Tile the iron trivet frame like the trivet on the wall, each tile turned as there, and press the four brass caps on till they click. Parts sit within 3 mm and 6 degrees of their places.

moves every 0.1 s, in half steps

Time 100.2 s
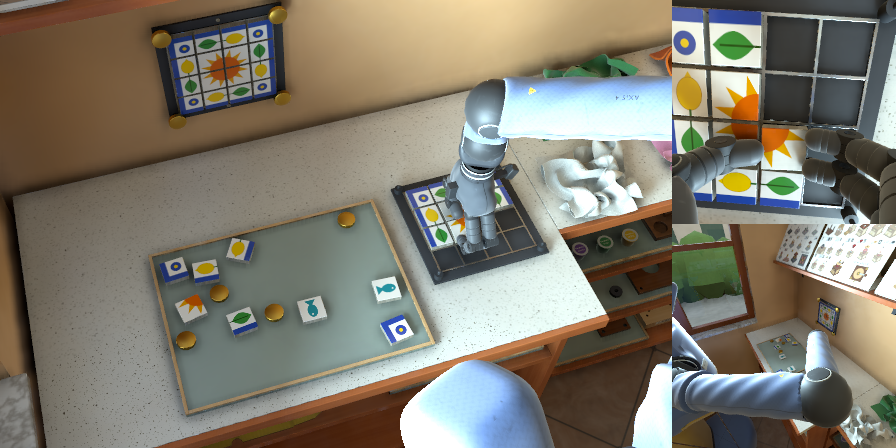C554 R567834490500600503531503405035t500470659i515528660m485528660e660708448

hold
R500500498
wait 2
R500498498t500504498i500496499m500497499
R500496498t500500501i500499500m500499500
R497490497t500498500i500502500m500502500
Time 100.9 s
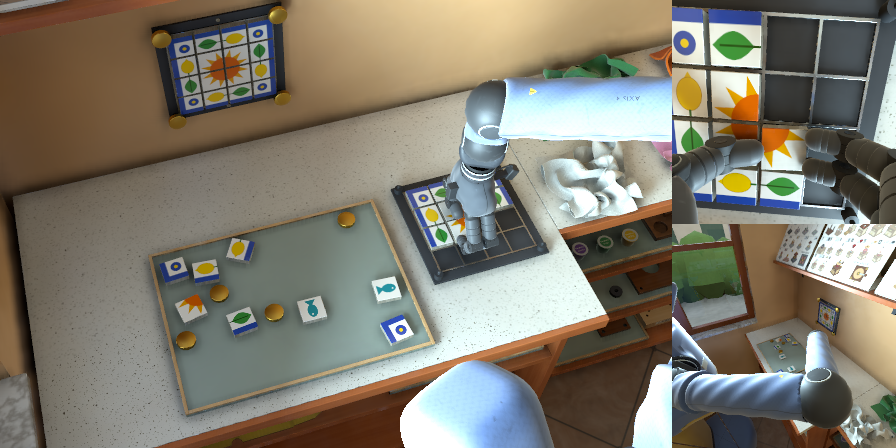C554 R567834490499600503531503405036t500470659i515528660m485528660e660708448

R493484495500502500500t500497500i500503500m500503500
R479474490500508500500t500496500i500505500m500505500
R460466484500516498500t500497500
R433468476500524498500e447480518
R413474468498528500500e433484523
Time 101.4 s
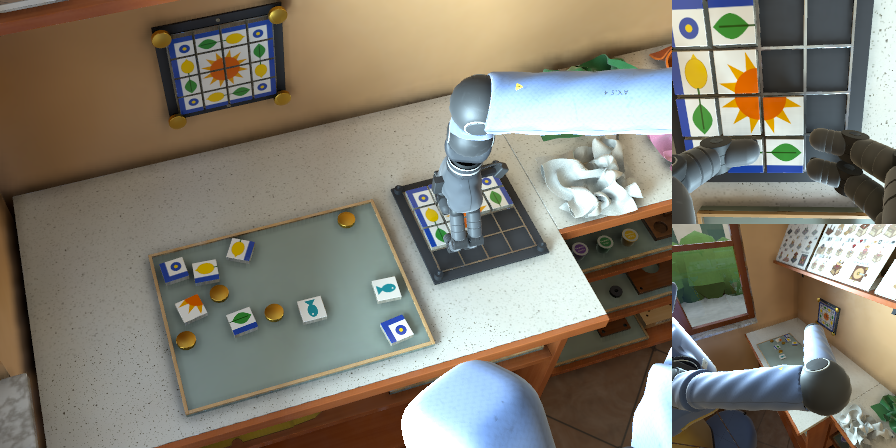C554 R558828487500600503520503402044t500466659i515533661m485533660e654704450

R404482464498528500500e426490526
R404490464500528500500e422496527
R402492464500530500500e420500526
R404492462498530500500e419502524
R404492464498528502500e421504521
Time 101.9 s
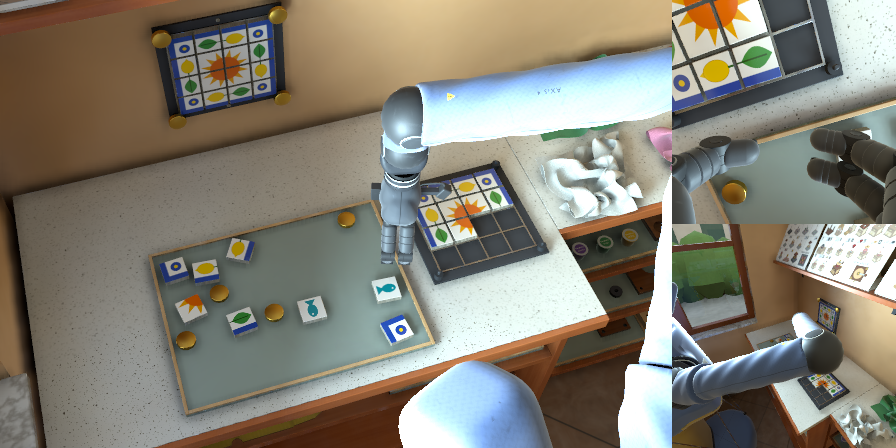C554 R532825478502600502491502400045t500466659i515533661m485533660e630701457

R402492466500528502500e420506519
R404494464500528500500e418508518
R404494462498528500500e417508514
R404492464498528502500e418508510
R404492464500528502500e418510508
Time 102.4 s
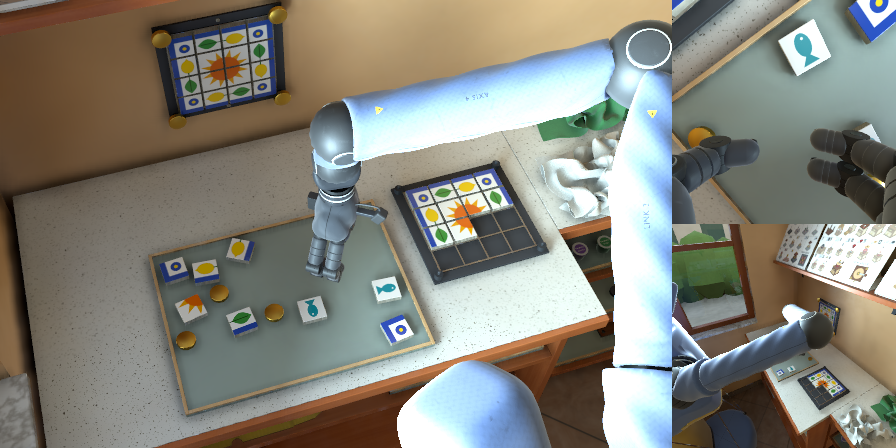C554 R505824469502600501464501407045t500466659i515533661m485533660e606701461

R402492464500528502500e415512506
R404492464500528502500e413512503
R404492464500528502500e408490490
R404494464500528502500e406480482
R404496464500528502500e409498485
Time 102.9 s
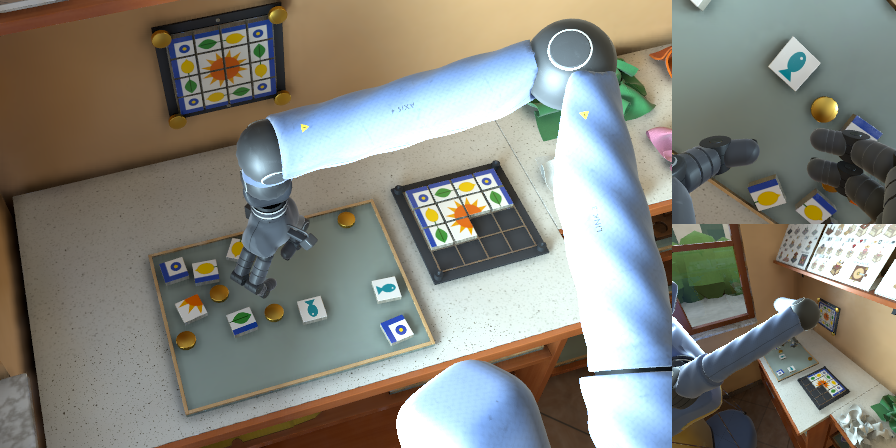C554 R480823460501600501442501419045t500466659i515533661m485533660e579699459

R406500463498528502500e414518490
R406506465498528502500e414526490
R407510467500528502500e413530488
R415514467500528502500e422532488
R428516471500528502500
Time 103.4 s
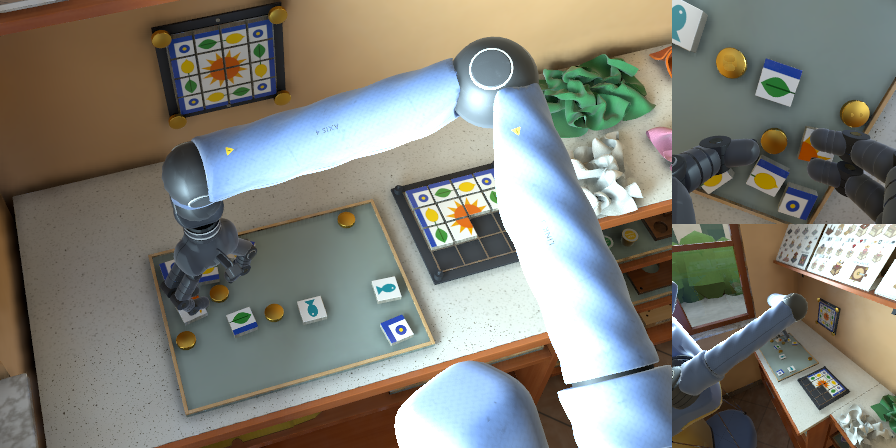C554 R452825450501600500420501440045t500466659i515533661m485533660e555705455

R448512479500524502500
R466510485500516502500
R482506492502510502500
R492504493
R497500497500502500500
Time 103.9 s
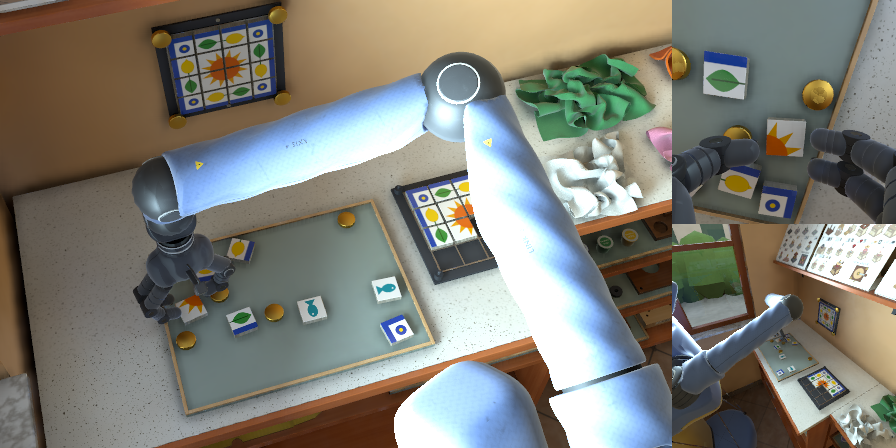C554 R443828447500600500412500452045t500466659i515533661m485533660e547709454

hold
hold
hold
R498514498
R497530497
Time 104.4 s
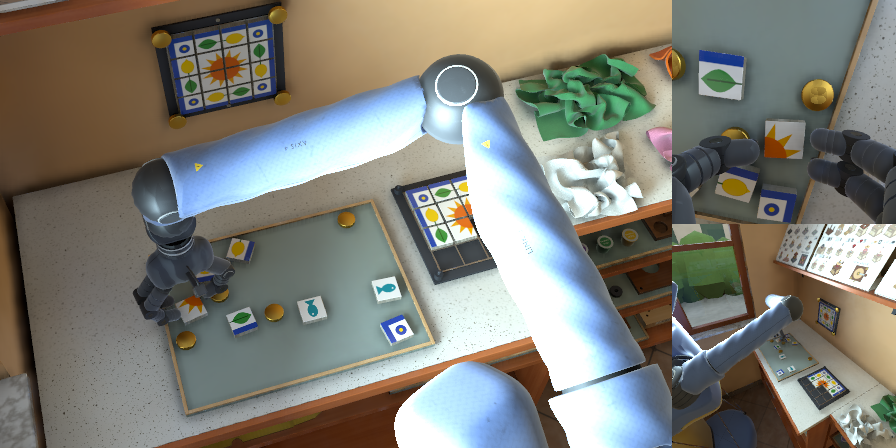C554 R443831447500600500412500453045t500466659i515533661m485533660e547711454

R497530497500498500500
R498518498
R500510498
R499504496
R499500496
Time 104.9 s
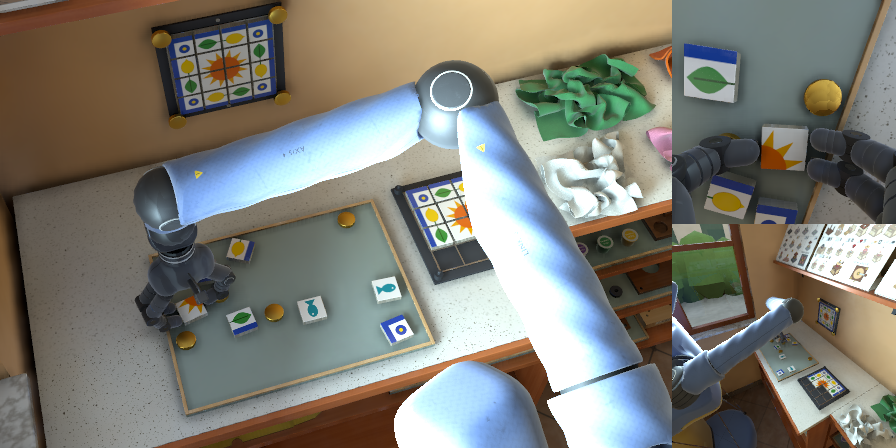C554 R443835447500600500412500452045t500466659i515533661m485533660e546714455

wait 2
Rt500502500i500495500m500496500
Rm500495500
Rt500504500i500494500m500495500
Rt500506500i500494500m500495500
Ri500494500m500495500
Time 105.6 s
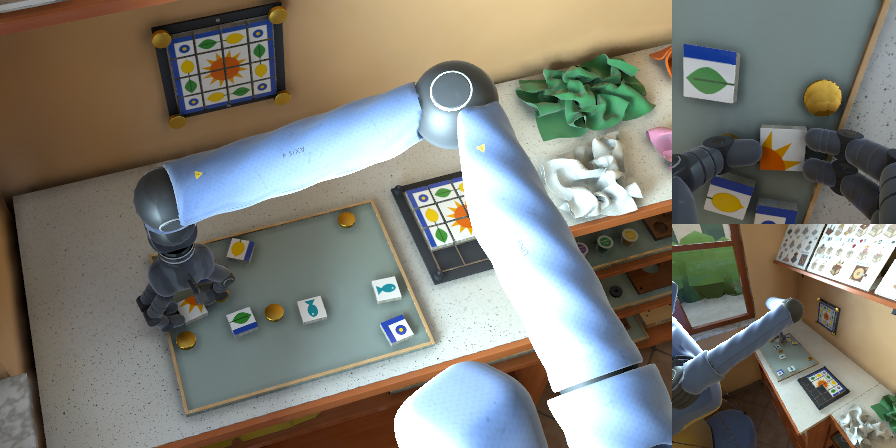C554 R443835447500600500412500452037t500468659i515528661m485529660e546714455

Rt500501499i500499499m500499499
Rt500503498i500497498m500498499
hold
R500498498t500504499i500496499m500497500
R500488498
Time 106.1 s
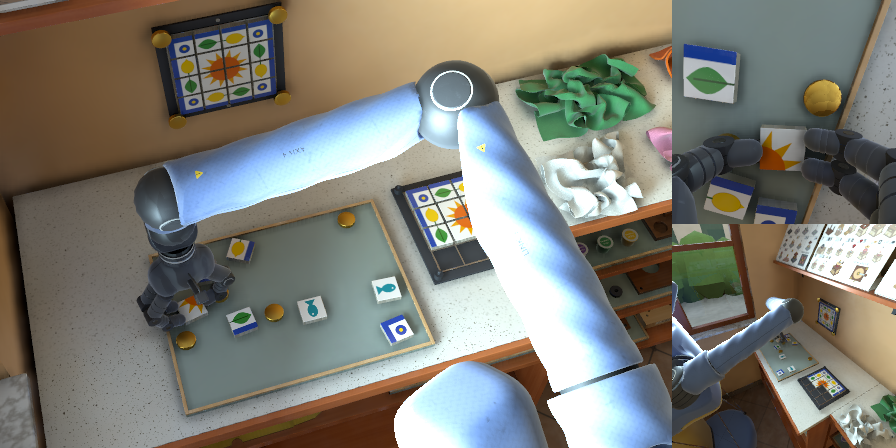C554 R443835447500600500412500452036t500469659i515527660m485527660e546714455

R504476499
R520468506500492500500t500506498i500496499m500496499e520476500
R539468512500484500500e540470506
R564472521500478500500t500507497i500494498m500495498e563474515
R586480528500474500500e582476519
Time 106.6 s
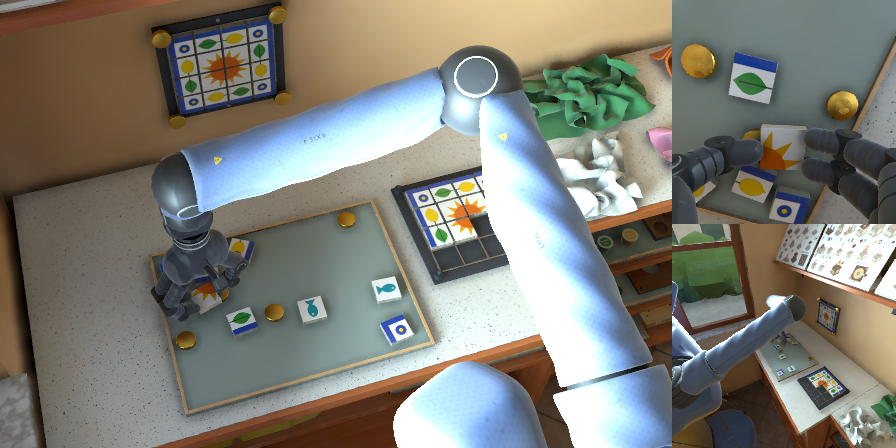C554 R452828450500600500418500443035t500469659i515527661m485527661e556707456

R595488532500474500500e590480519
R595492532500474500500t500508496i500493497m500494497e590486517
R595494532500474498500e587488514
R595494532500474498500e586488510
R595494532500474498500e588488507
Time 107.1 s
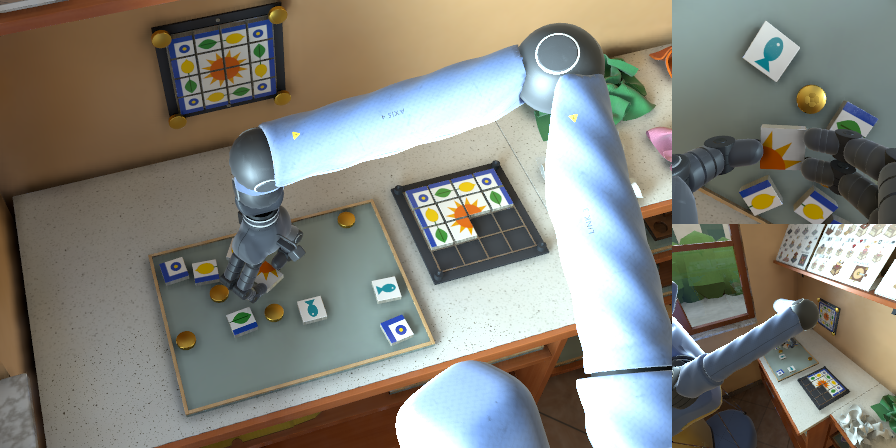C554 R479826459499600500436500423035t500469659i515527661m485527661e582702460

R595494530500474498500e587490504
R595492532500474498500e588490499
R593492533500474498500e587490497
R595494530500474500500e587494495
R595494530502474500500e586492491
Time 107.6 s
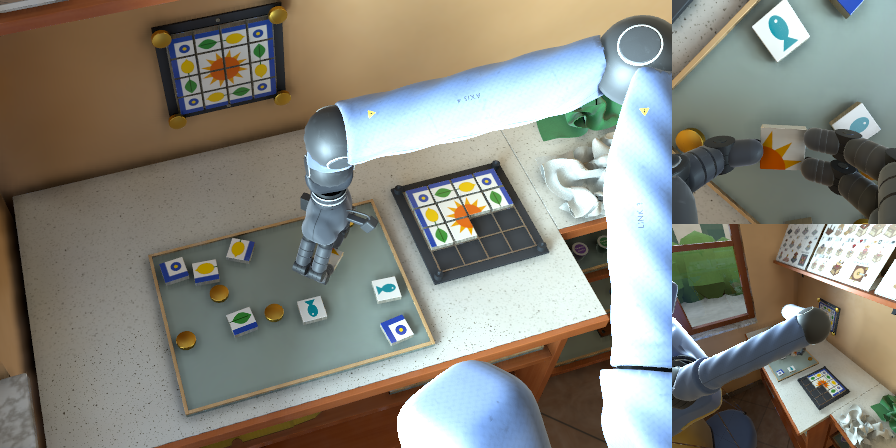C554 R506825469499600500457499410035t500469659i515527661m485527661e608698460

R595494532502474498500e583494488
R593492533500474498500e583496486
R595492532500474498500e582498484
R595492530500474498500e580498481
R595494530502474498500e579500479
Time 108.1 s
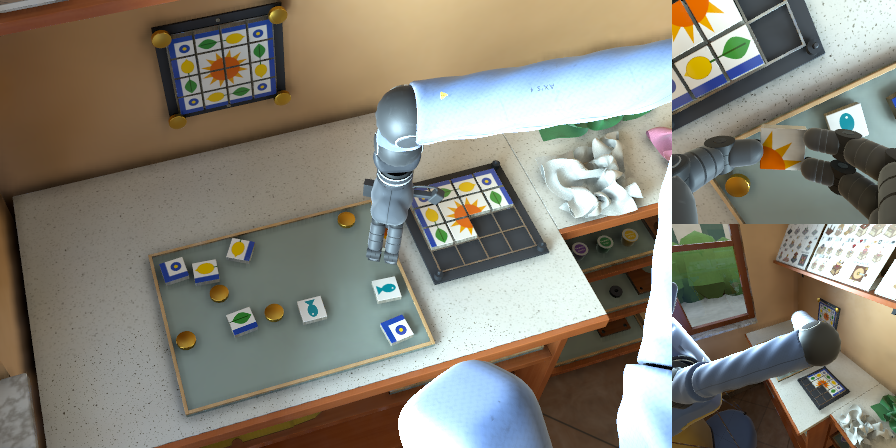C554 R533824478499600499482499402035t500469659i515527661m485527661e632696455

R595494532502474498500e577502477
R593496533500474498500e575504477
R593500531500474498500e573506476
R593506531502474500500e578530481
R591510531502474500500e581548484
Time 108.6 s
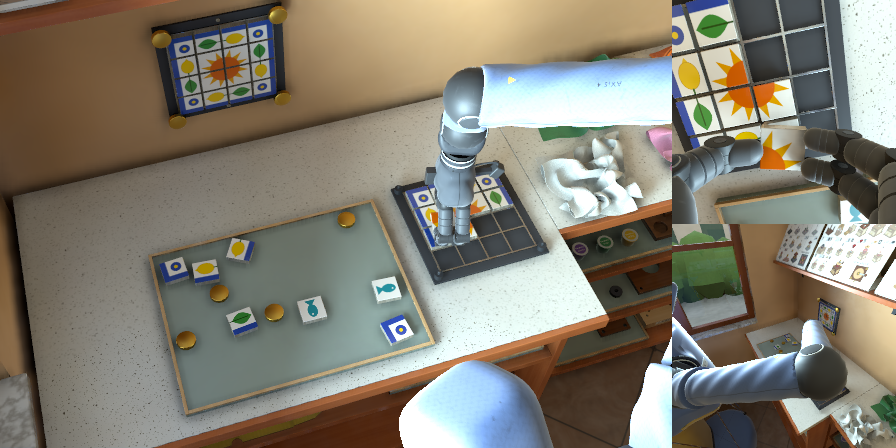C554 R560824488499600500508500400035t500469659i515527661m485527661e654699448

R584514529502474498500e564540486
R571516523502476498500e546524486
R548514514500480498500e528514490
R531508510500484498500
R517504504502490498500
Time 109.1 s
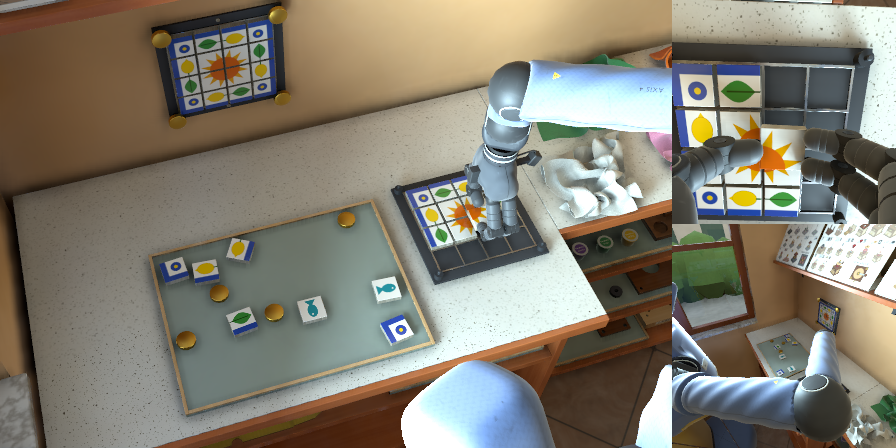C554 R576829493499600499528499404035t500469659i515527661m485527661e666705444

R508502500
hold
hold
R500496498
hold
R500498498502500500500
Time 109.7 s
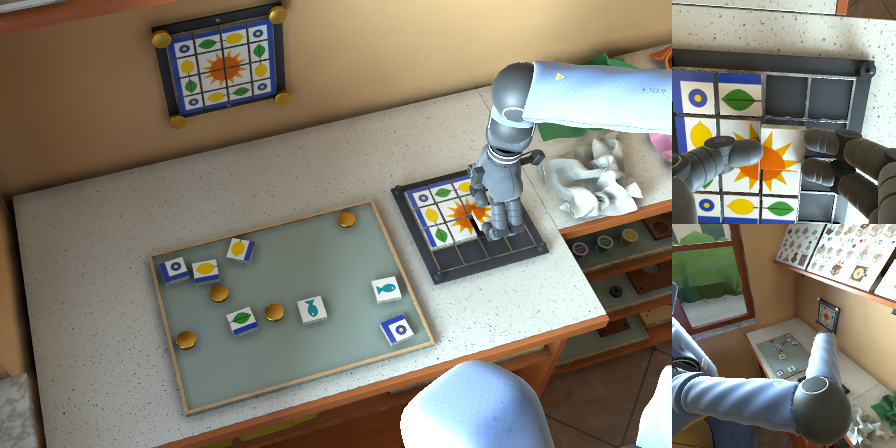C554 R579830494500600500530500405035t500469659i515527661m485527661e667705443

R499506496507500503500
R499514496511500504500e530534496
R499516496509500502500t500509495m500493497e525540501
R499514496e513532505
R498506498
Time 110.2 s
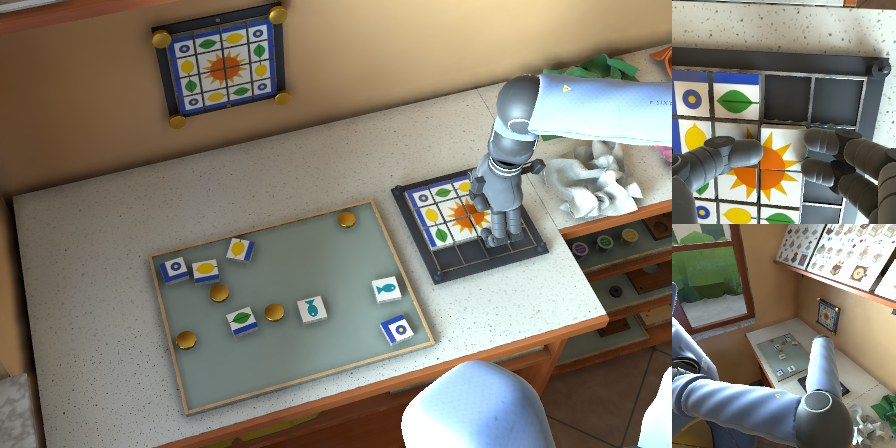C554 R579834494499600505530506405035t500469659i515527661m485527661e671712443

R500504498
hold
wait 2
Rt500507497i500494498m500495498
R498494498t500502499i500498499m500498499
R498490498t500499500i500501500m500501500
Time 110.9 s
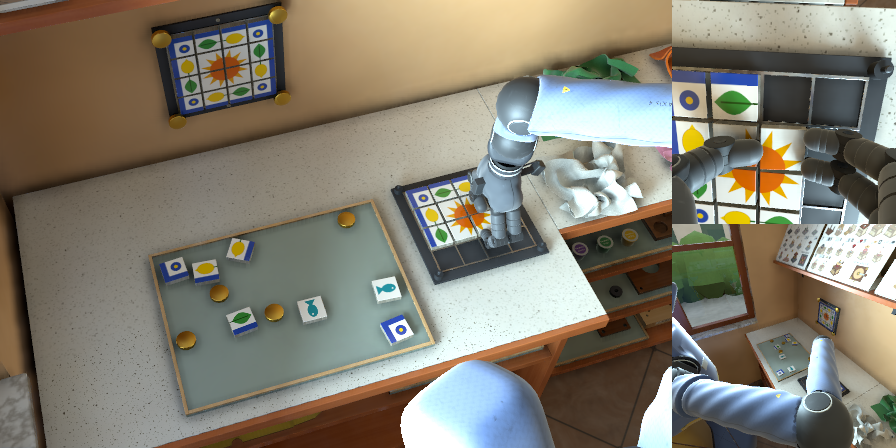C554 R579834494499600505530506405035t500469659i515527661m485527661e671712443

R493482497t500498500i500502500m500502500
R476472493500504500500t500496500i500504500m500504500
R455466489500508500500t500496500i500506500m500506500
R426468488500510500500
R401474487498512500500t500499500m500503500e422482536
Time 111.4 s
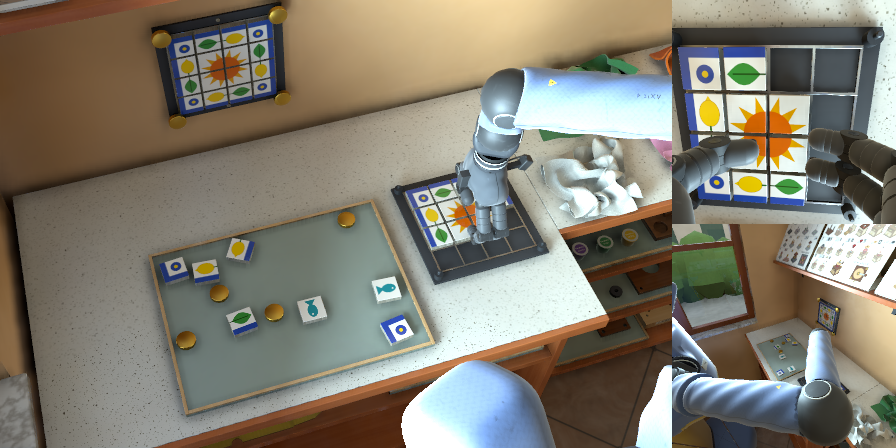C554 R571828493499600506526506404043t500465659i515531661m485532661e664709446

R392482483498514498500e408480539
R390488483498514500500e408488537
R392492483498512500500t500501500e409494534
R392490483498512500500e409500532
R392490483498512500500e408500528
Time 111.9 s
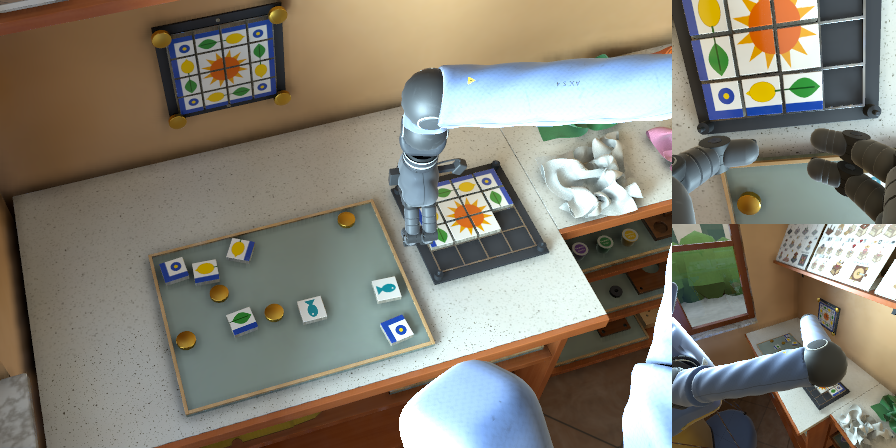C554 R539825489500600504513503401045t500465659i515533661m485533661e637704456

R391492481500512500500e407500524
R391492481500512502500e406502521
R390490483498512502500e405504517
R392490483498512500500e403506513
R392492483500514500500e402510511
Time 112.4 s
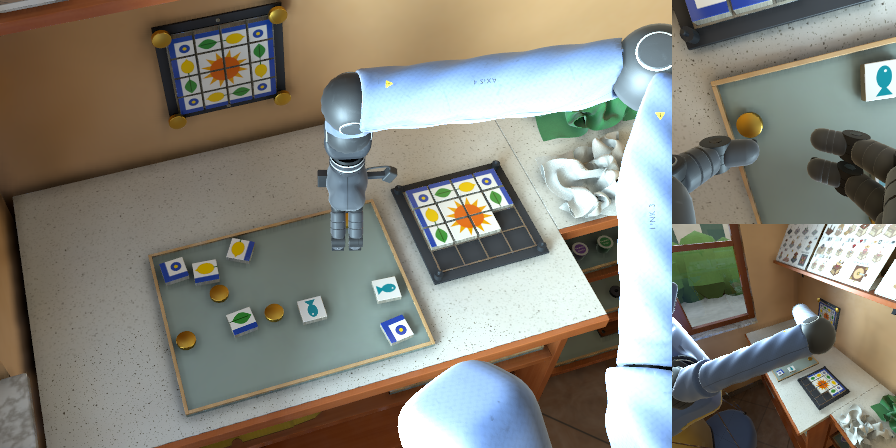C554 R511823485500600502502502400045t500466659i515533661m485533661e609703461

R392496483500514502500e403510507
R392500483498512502500
R392504483498512502500
R396508484500512500500
R404512484500512500500
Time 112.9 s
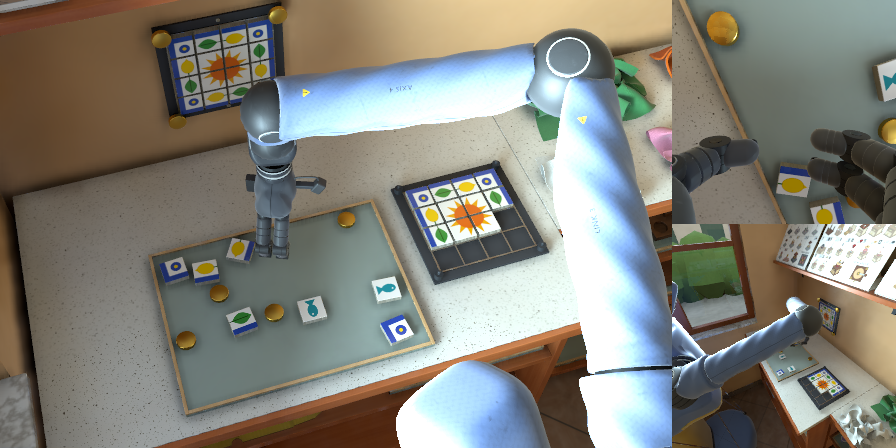C554 R481824481500600500489501401045t500466659i515533661m485533661e581707462

R419514485500512502500e422506488
R443512490500510502500e439488483
R462508494500508502500e461494488
R478506495
R489502496500502502500
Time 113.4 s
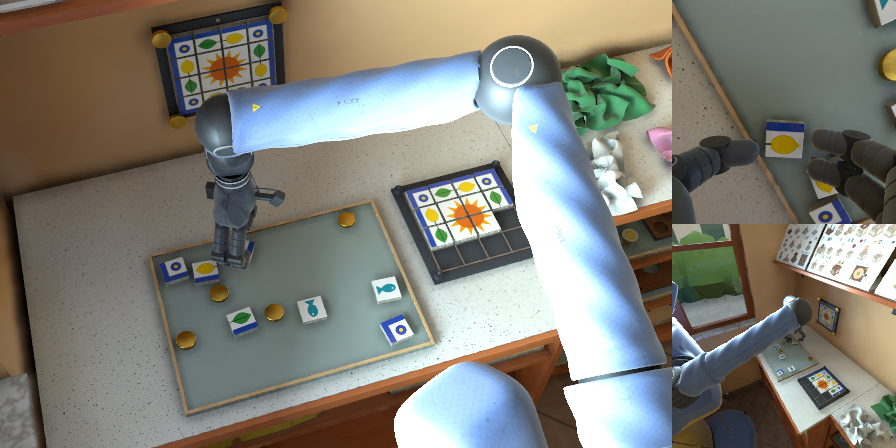C554 R464828478501600500479500402045t500466659i515533661m485533661e566707459

R496500499
hold
hold
hold
R499514496
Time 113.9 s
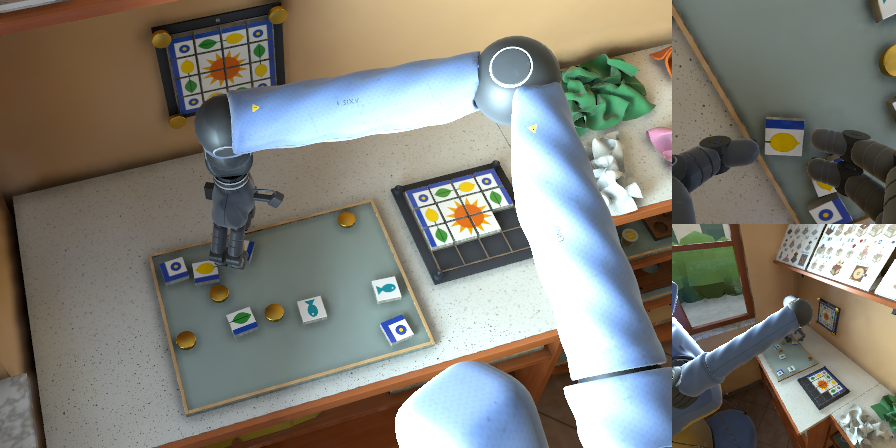C554 R463828478500600500479500402045t500466659i515533661m485533661e566707459

R499530496
R499530496
R500520498
R500510498
R500504498
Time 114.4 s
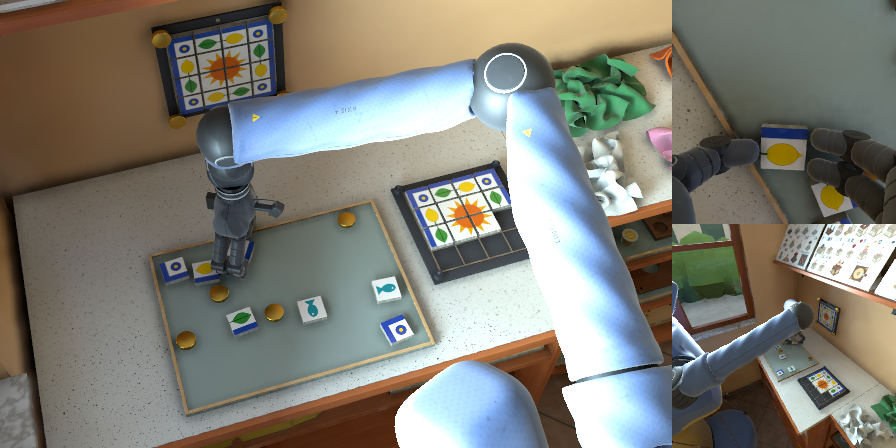C554 R463835478500600500479500402045t500466659i515533661m485533661e565711461

hold
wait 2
Rt500507500i500497500m500494500
hold
Ri500494500
Rt500499500i500494500m500499500
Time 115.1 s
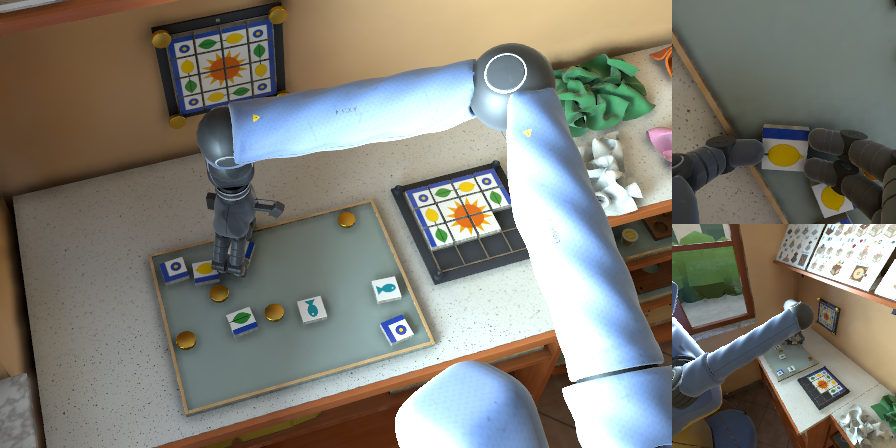C554 R463835478500600500479500402038t500470659i515531661m485530661e565711461

Ri500499499m500498499
Rt500502498i500498498m500497498
R500494498m500497498
R500480498m500497499
R512470499502498500500t500503499i500498500
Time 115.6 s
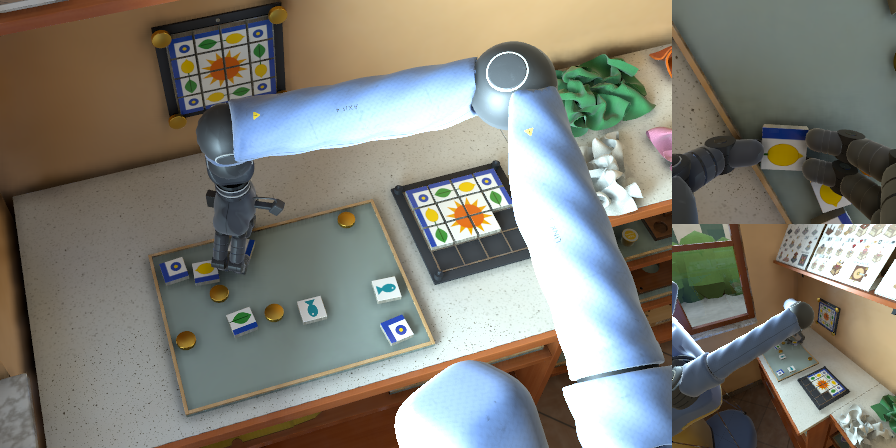C554 R463833478500600500479500402036t500470658i515529660m485529660e566711460

R531468501502494500500
R557470506500490500500t500504499i500497499m500497499
R585474512498490500500i500496499m500496499e577478508
R601484515498488500500t500505498m500495499e592478507
R608490515500488500500t500506498
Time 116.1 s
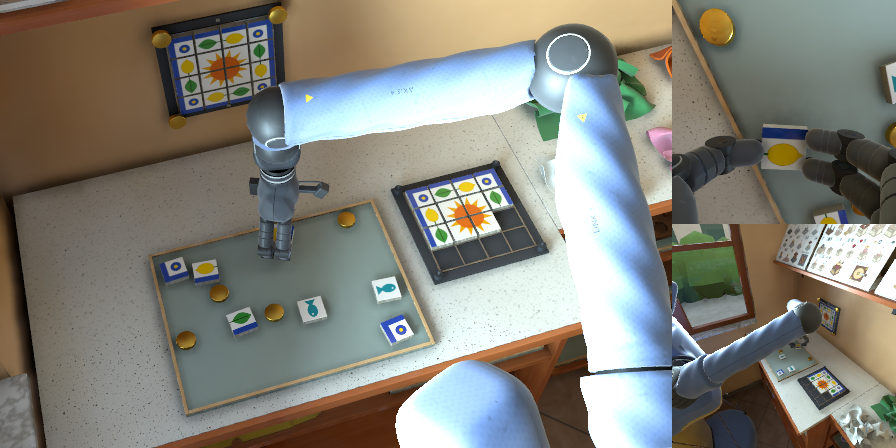C554 R482827481499600500488500401036t500470659i515529660m485528660e584703461

R607492513500488498500i500495498m500494498
R605492514500488498500t500507497i500494498
R603492514500490498500t500508497m500493498e591490494
R606492516500490498500e590490491
R606492516500488498500e592494488
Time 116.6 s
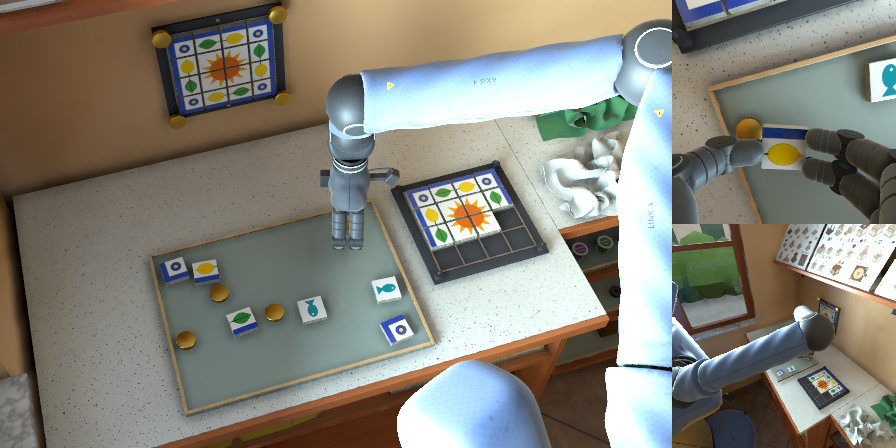C554 R515826486499600500500500400035t500470659i515529660m485528661e612700460

R606492516500488498500e589494485
R605492514500488498500
R605490514500488498500
R605492514500488498500e589502476
R606492516500490500500e586502473
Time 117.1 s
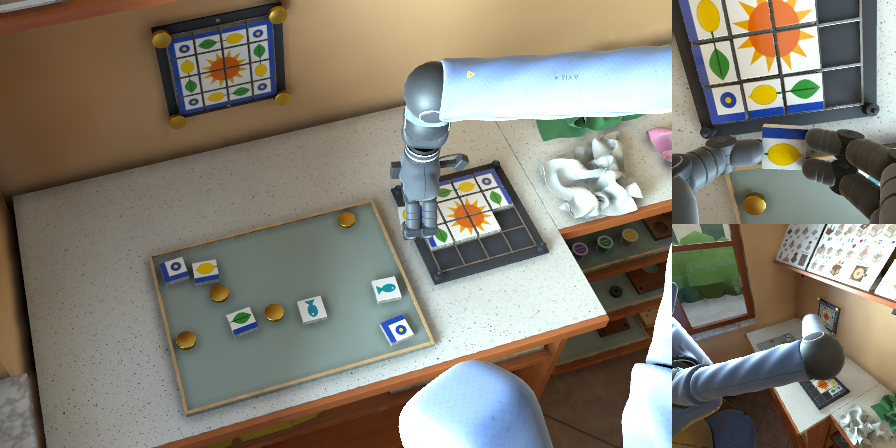C554 R545824491499600500512500401035t500470659i515529660m485528661e638699454

R605494514500490498500e584504471
R605498514500488498500e579508470
R604502516500488498500e579514470
R603506514500488498500i500493497e577518469
R597510514502488498500e567518471
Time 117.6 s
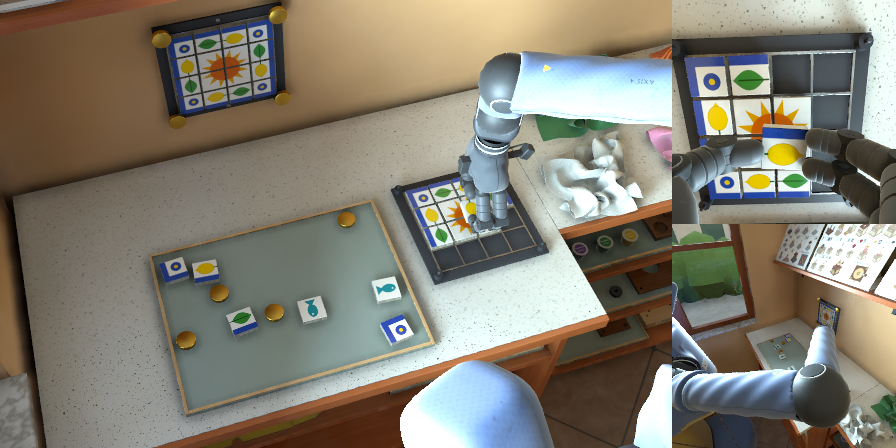C554 R575825495499600500523500403035t500470659i515529660m485528661e662701444

R587514512502490498500e558520475
R565514508500490498500e548526483
R546512504500492498500e539538491
R528506504502494498500e530534496
R515504501
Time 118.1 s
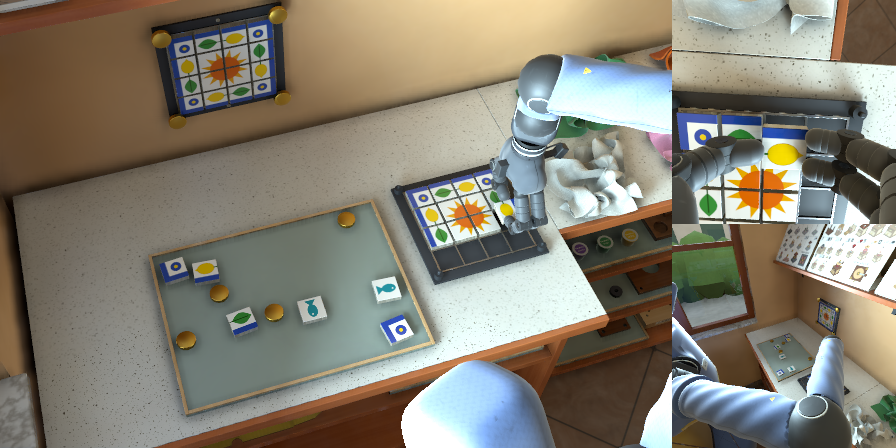C554 R590829498500600500530500405035t500470659i515528660m485528661e675709440

R504500499
hold
hold
R500506498502500502500
R499514496505498505500
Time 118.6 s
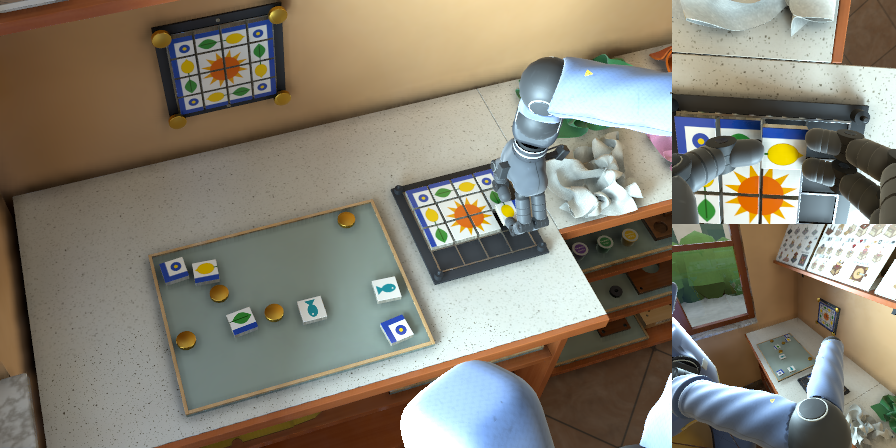C554 R590830498500600501530501405035t500470659i515528660m485528661e676710439

R501516496
R500512498
R498508498
R497504497
R499500496
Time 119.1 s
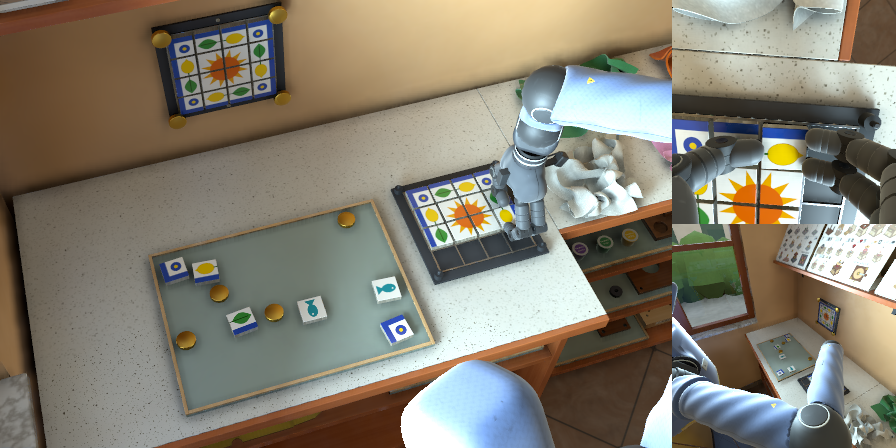C554 R590834498498600502531503405035t500470659i515528660m485528661e677712439

hold
R500500498
hold
R500498498
hold
Rt500506497i500494497m500495498
Rt500502499i500498499m500498499
R500496498t500499500i500501500m500501500
R498490498t500498500i500502500m500502500
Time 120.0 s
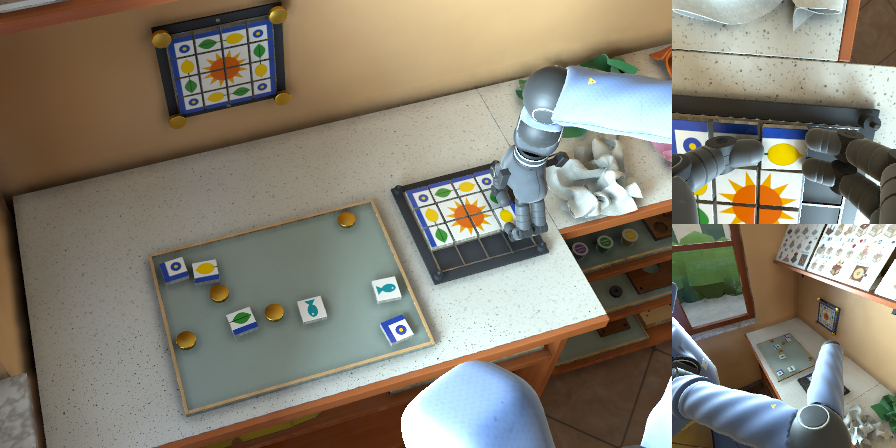C554 R590834498498600502531503405036t500470659i515529660m485528661e678712439

R493482497t500496500i500504500m500504500
R478472493t500495500i500504500m500505500
R456466487t500497500
R429468483e450476523
R405474480m500500499e432476533
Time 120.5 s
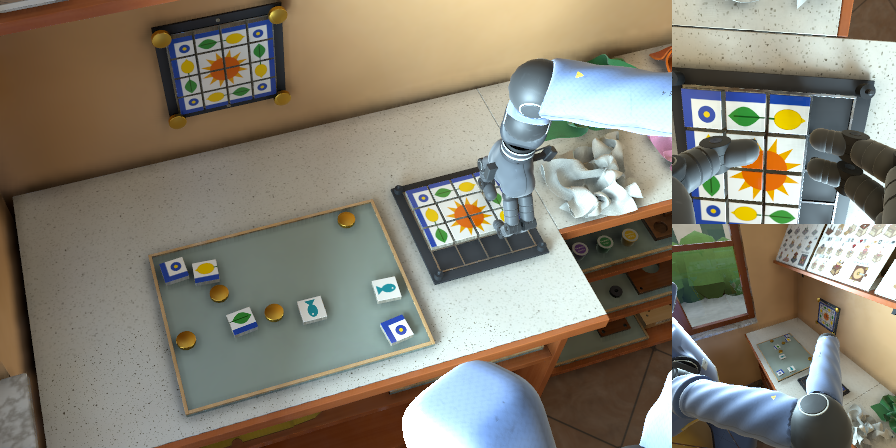C554 R581828496498600502531503405045t500466659i515533660m485533661e671708442

R397484478500498498500e426480537
R397492478e422488537
R397492478e422492536
R397492478e421494534
R395492478e419492530
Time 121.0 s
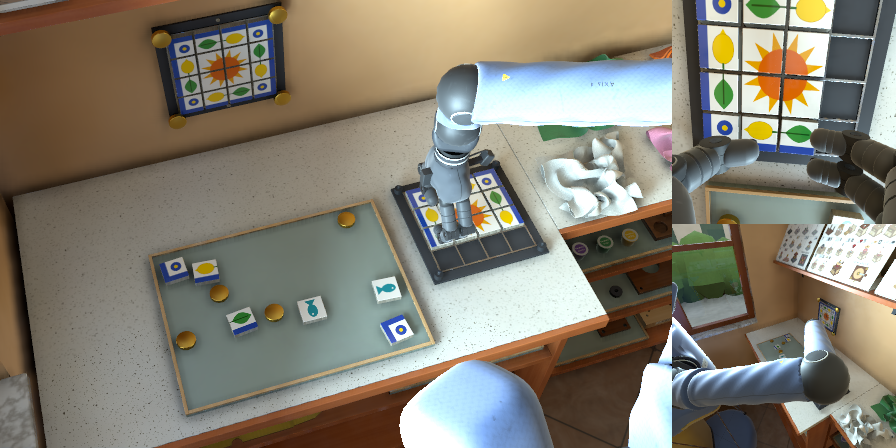C554 R552825490499600502532502405045t500466659i515533660m485533660e648703452

R397492478498498502500e418498528
R396492476e417496524
R396494476e413498523
R397492478
R397494478500498500500
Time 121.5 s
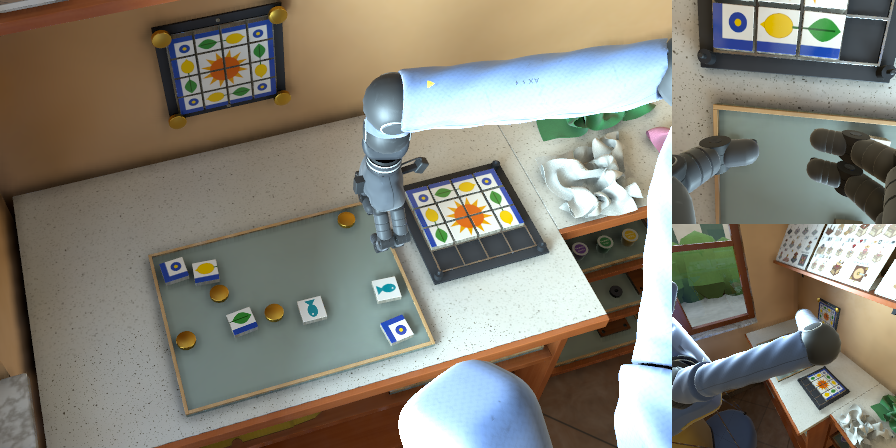C554 R526824485499600501533502406045t500466659i515533660m485533660e623700458

R397494478
R396494476e406504510
R394492476e405500504
R396492476e404502503
R397492478500498500500
